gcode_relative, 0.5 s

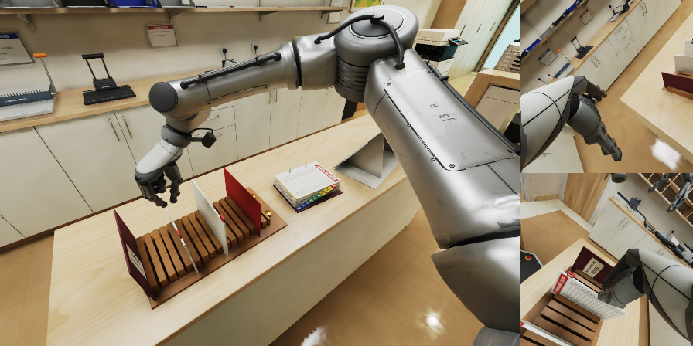R 553 109 210, 0 -2 -100, -38 92 -1, 0, tips 17 39 134, 17 62 135, 7 47 80, -11 44 71. L 429 501 377, 0 0 -100, -100 -1 0, 104, tips 9 10 133, 25 -112 135, 6 -113 135, -11 -113 131. Base. Head -14 38. Camera 139 -17 586, 76 -19 -62, -24 -97 0

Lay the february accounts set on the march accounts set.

T1 G91 G1 X-0.4 Y5.9 Z-15.0 A0.3 B0.2 C-0.3 S0.0
T2 G91 G1 X0.0 Y-0.7 Z0.3
